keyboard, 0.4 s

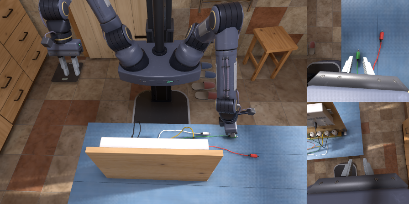R -338 564 547, -2 94 -34, -100 0 5, 31. L 328 878 438, 34 94 -5, -13 0 -99, 31. Base. Camera 1707, -4 82 57, 100 5 0

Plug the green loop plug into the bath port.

L> d6 f19 s1
